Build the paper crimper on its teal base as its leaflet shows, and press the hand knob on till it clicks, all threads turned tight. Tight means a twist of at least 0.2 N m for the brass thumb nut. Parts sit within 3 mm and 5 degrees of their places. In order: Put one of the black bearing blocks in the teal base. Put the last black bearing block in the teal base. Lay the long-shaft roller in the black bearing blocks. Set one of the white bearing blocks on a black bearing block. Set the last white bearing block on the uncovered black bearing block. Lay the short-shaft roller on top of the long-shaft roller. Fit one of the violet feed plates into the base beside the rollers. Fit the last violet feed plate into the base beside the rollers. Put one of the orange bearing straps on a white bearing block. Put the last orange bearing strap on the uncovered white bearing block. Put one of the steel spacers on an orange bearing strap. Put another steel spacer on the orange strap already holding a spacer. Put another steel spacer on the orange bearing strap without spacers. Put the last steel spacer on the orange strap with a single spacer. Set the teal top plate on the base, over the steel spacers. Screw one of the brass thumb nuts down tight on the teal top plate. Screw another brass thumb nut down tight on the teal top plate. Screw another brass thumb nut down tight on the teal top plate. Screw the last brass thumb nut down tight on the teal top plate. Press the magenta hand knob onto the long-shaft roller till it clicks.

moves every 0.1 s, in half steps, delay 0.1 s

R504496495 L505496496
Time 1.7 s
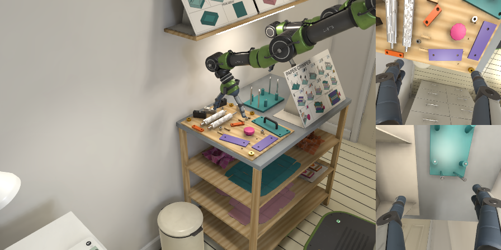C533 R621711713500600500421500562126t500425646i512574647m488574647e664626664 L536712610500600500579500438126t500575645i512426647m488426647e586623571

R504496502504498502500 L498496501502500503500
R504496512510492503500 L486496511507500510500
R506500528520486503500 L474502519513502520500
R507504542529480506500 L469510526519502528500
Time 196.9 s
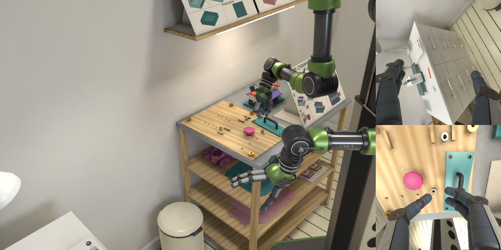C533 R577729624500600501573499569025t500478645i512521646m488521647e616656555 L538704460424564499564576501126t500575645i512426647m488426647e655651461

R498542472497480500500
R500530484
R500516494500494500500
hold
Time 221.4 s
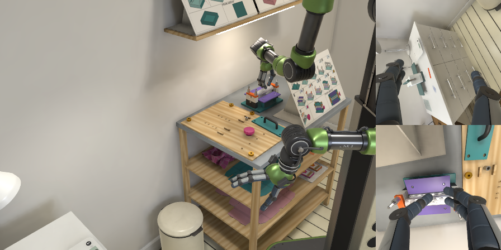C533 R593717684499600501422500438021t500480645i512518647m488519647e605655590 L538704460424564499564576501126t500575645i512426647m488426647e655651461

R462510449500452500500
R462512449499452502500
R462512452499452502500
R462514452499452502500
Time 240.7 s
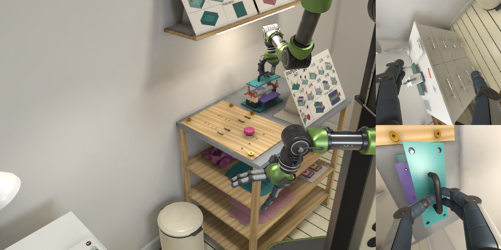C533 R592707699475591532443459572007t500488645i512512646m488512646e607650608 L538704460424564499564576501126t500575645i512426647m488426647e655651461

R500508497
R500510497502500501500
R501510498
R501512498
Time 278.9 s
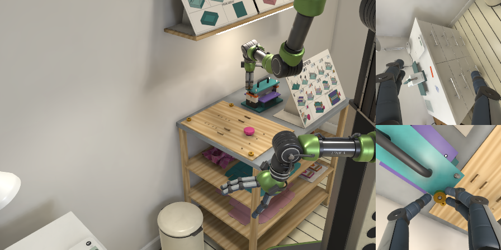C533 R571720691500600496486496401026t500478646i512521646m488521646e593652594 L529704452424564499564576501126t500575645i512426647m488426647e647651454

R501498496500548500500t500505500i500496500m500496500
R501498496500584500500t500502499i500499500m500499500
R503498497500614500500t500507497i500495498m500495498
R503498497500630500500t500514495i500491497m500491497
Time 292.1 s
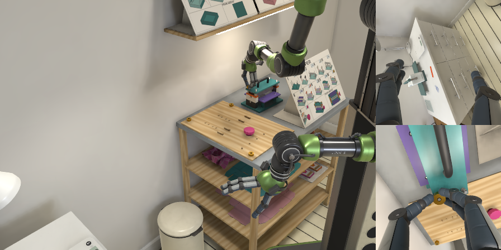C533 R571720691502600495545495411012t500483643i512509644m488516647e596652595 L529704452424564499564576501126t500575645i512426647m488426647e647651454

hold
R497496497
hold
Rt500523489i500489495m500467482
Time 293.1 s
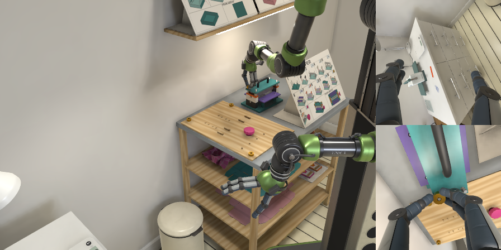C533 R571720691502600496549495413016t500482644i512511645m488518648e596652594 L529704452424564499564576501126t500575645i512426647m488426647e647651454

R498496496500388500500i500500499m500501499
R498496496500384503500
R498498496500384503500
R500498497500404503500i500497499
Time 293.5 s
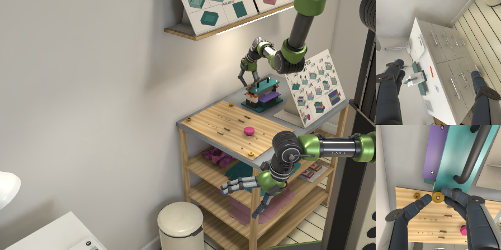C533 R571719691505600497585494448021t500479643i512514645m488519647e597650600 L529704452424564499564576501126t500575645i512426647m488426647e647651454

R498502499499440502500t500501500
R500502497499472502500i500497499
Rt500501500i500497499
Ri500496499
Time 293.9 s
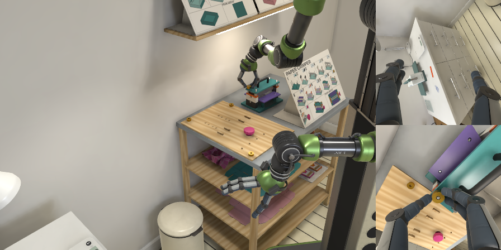C533 R571720691505600500600495495020t500479643i512514644m488519647e597647606 L529704452424564499564576501126t500575645i512426647m488426647e647651454

hold
hold
Rt500495503i500504502m500494500
Ri500505502
R500500497500502500500m500494499
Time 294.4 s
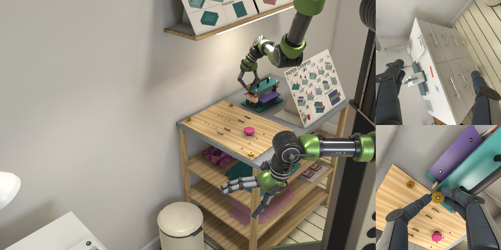C533 R571720691504600499600496497020t500478644i512514645m488518647e597647606 L529704452424564499564576501126t500575645i512426647m488426647e647651454

Rm500493499
R500498500502504501500t500507498i500496499m500494498
R500498500502508501500t500519493i500487495m500485494
R500498500500516500500t500528487i500479491m500478489
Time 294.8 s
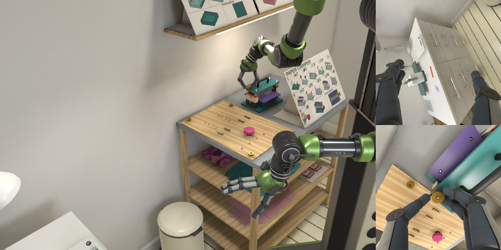C533 R571720691504600499600496496020t500478645i512516646m488513647e597647606 L529704452424564499564576501126t500575645i512426647m488426647e647651454

R500498500500524500500t500526487i500480491m500476488
R500496500500532500500t500521491i500484494m500479490
R500496500502540501500t500516494i500487495m500482492
R500496500502546501500t500519492i500485494m500480491
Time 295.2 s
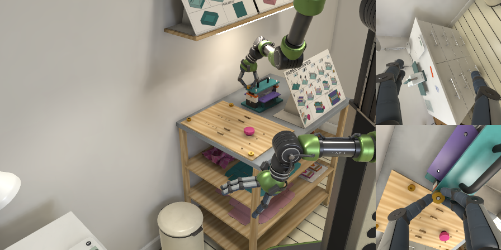C533 R571720691504600498598496482013t500482643i512512645m488512646e597648604 L529704452424564499564576501126t500575645i512426647m488426647e647651454

R500496500502546501500t500522490i500483493m500477489
R500496500500538500500t500525488i500481492m500474487
R500496500500528500500
R501496498500522500500i500482492
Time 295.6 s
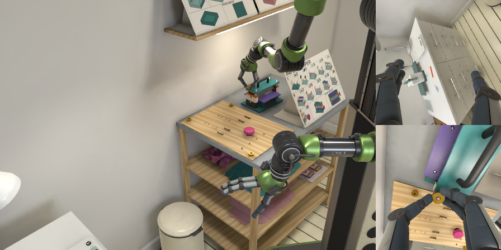C533 R571720691504600498592496461013t500482643i512511645m488513647e597649601 L529704452424564499564576501126t500575645i512426647m488426647e647651454

R501498498501520498500m500473486
R500498497500498500500
R500498497
hold
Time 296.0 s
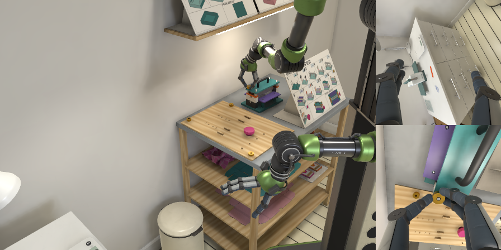C533 R571720691504600497588495453013t500482643i512510645m488514647e597650600 L529704452424564499564576501126t500575645i512426647m488426647e647651454

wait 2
Rt500518493i500488495m500480491
R500496497t500505498i500496499m500494498
Rt500499500i500501500m500501500
R500494497t500498500i500502500m500502500
R501480496500500500500t500497500i500503500m500503500
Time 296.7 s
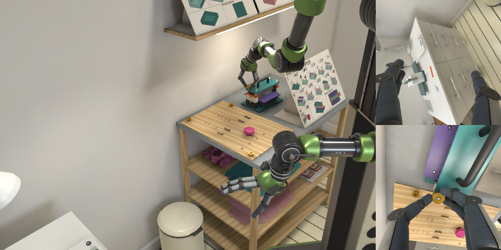C533 R571720691504600497590496457016t500481643i512512646m488515648e597649600 L529704452424564499564576501126t500575645i512426647m488426647e647651454

R499464489t500496500i500505499m500504499
R497454463t500491501i500513500m500512499
R492454435t500493501m500509499
R490462407t500497502i500508501
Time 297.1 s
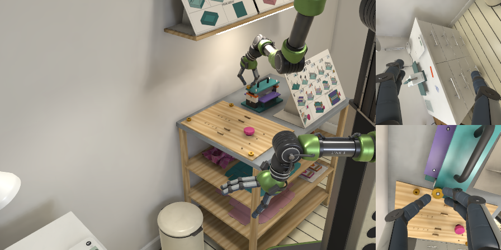C533 R571716689504600497590496457026t500476644i512518645m488520647e597650598 L529704452424564499564576501126t500575645i512426647m488426647e647651454

R490470392
R490474389
R492476398
R493482420
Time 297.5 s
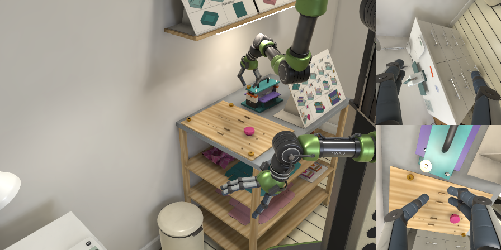C533 R569710673504600498590496457036t500473646i512526646m488526647e599655582 L529704452424564499564576501126t500575645i512426647m488426647e647651454

R494492442
R496498468
hold
hold
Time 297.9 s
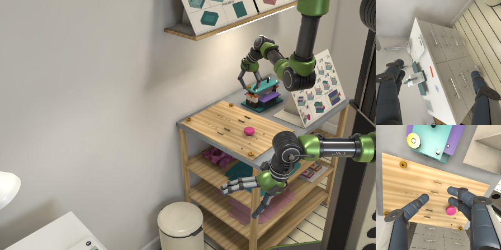C533 R567708662504600498590496457036t500473646i512526646m488527647e601657572 L529704452424564499564576501126t500575645i512426647m488426647e647651453

hold
hold
B504503500
R503498497 B513510500
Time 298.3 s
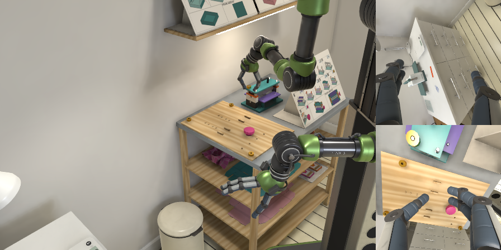C533 R567708662504600497590496457036t500473646i512526646m488527647e601657572 L529704452424564499564576501126t500575645i512426647m488426647e647651454

B525519500
B534526501
B535527501
B527521500
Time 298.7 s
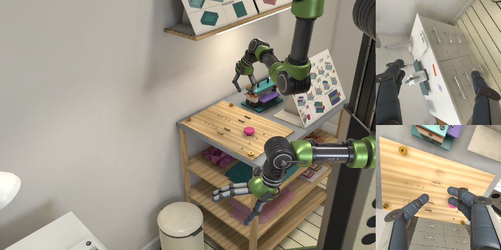C533 R557708652503600497590496457036t500473646i512526646m488527647e592657563 L520703442423564499564577501126t500575645i512426647m488426647e638652446

B514511500
hold
hold
hold
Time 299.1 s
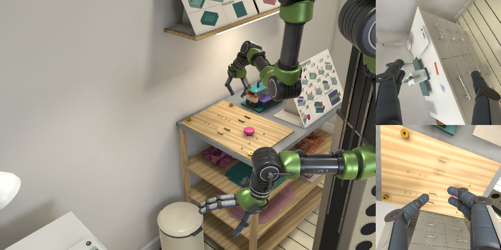C533 R551708646504600498590495457036t500473646i512526646m488527647e585657556 L513704436424565499565576501126t500575645i512426647m488426647e632651438

hold
hold
hold
hold
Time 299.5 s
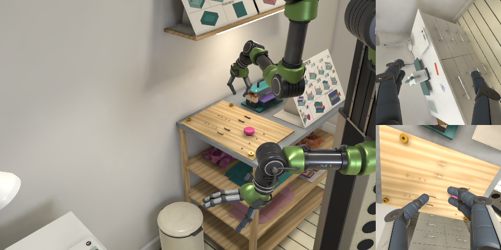C533 R553708648503600497590496457036t500473646i512526646m488527647e585657557 L515703438423564499564577501126t500575645i512426647m488426647e632651439

hold
hold
hold
hold
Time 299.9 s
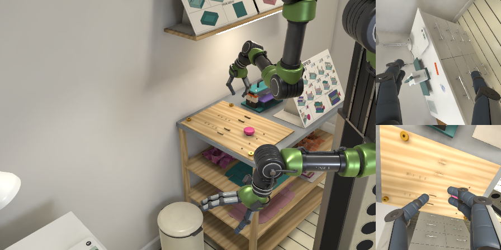C533 R552708647504600497590495457036t500473646i512526646m488527647e585657557 L514704437424564499564576501126t500575645i512426647m488426647e631651439

hold
R500496476500492500500
R502498452500484500500
R507508419499474502500
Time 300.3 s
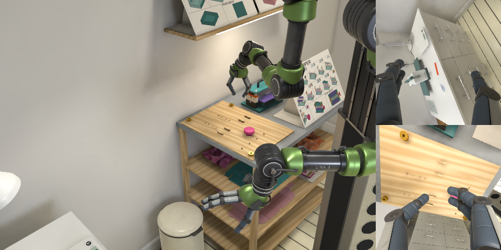C533 R552708645504600497591495459036t500473646i512526646m488527647e585657556 L514704437424565499564576501126t500575645i512426647m488426647e632651439

R511520393499468502500
R513534374499462502500
R514542367500458503500
R514548364499454504500
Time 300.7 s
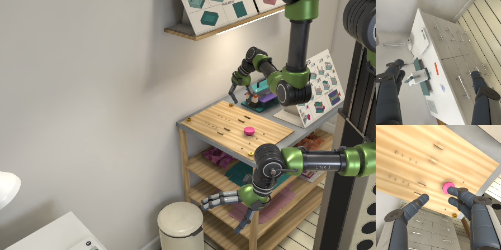C533 R553712628504600498597496477036t500473646i512526646m488527646e588657544 L514704437424564499564576501126t500575645i512426647m488426647e631651439

R514550364499452504500
R514550364499452504500
R513550363500452503500
R510548363500454503500
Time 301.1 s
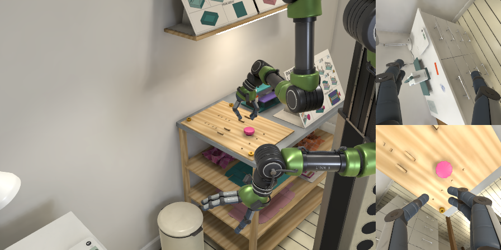C533 R556720605502600499600498504036t500473646i512526646m488527647e593655526 L514704437424564499564576501126t500575645i512426647m488426647e631651439

R510546363500456503500
R509548373500460503500
R507550385500464503500
R505552417500474503500
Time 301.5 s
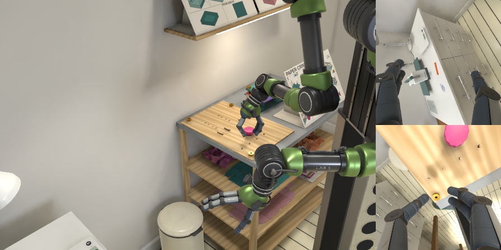C533 R557727585501600500596499526036t500473646i512526646m488527647e599649511 L514704437424564499564576501126t500575645i512426647m488426647e632651439

R503548447
R502534476
R501518490500498500500
hold
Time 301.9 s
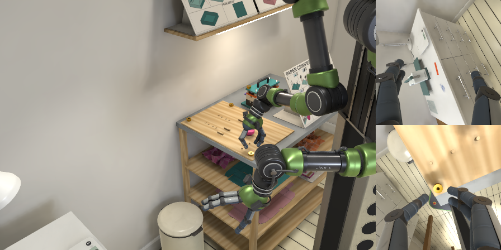C533 R557736574500600500593500537036t500473646i512526646m488527647e604646507 L514704437424564499564576501126t500575645i512426647m488426647e632651439

hold
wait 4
R500500503
hold
hold
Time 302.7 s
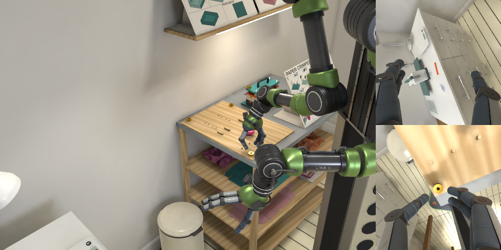C533 R557736574500600500593500538036t500473646i512526646m488527647e604646508 L514704437424564499564576501126t500575645i512426647m488426647e632651439

hold
R500514500
R497530500499498502500
R497542500
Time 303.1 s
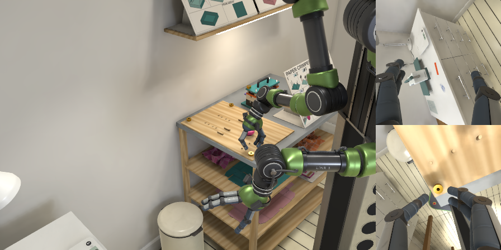C533 R557737574500600500593500538036t500473646i512526646m488527647e604647508 L514704437424564499564576501126t500575645i512426647m488426647e632651439

R497544500
R498542499
R500536500
hold
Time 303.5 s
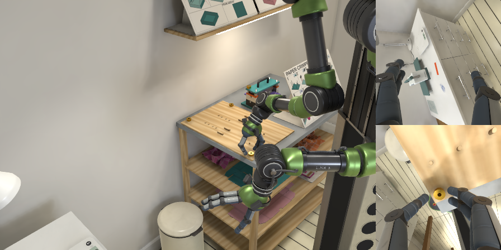C533 R557745574500600500592500538036t500473646i512526646m488527647e603648511 L514704437424564499564576501126t500575645i512426647m488426647e632651439

R503510500
R501504498
hold
hold
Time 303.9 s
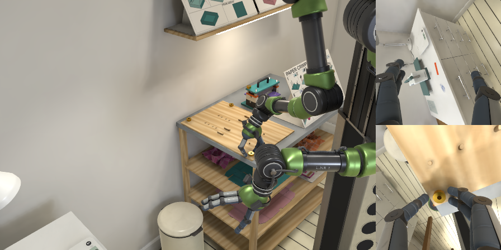C533 R557747574500600500592500538036t500473646i512526646m488527647e603649512 L514704437424564499564576501126t500575645i512426647m488426647e632651439

hold
Rt500509500i500492500m500492500
Rt500502499i500499500m500499500
Rt500506498i500496499m500496499
Rt500505500i500495500m500495500
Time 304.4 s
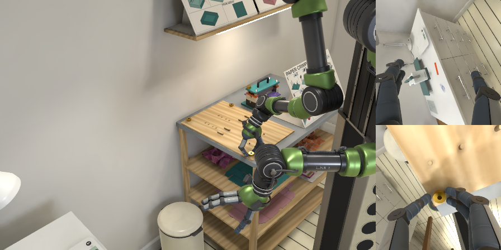C533 R557747574500600500592500538028t500477646i512522646m488523647e603649512 L514704437424564499564576501126t500575645i512426647m488426647e632651439

Rt500504500i500496500m500496500
Rt500503501i500496501m500496501
Rt500503500i500496500m500496500
Rt500501500i500499500m500499500
Rt500504499i500497499m500498499
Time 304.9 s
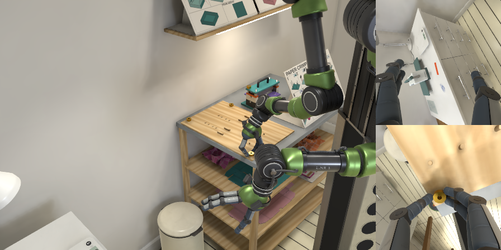C533 R557747574500600500592500538020t500481645i512519647m488519647e603649512 L514704437424564499564576501126t500575645i512426647m488426647e632651439

Rt500507497i500495498m500496498
Rt500508497m500495498
R502496501t500508497i500493498m500494498
R502482504
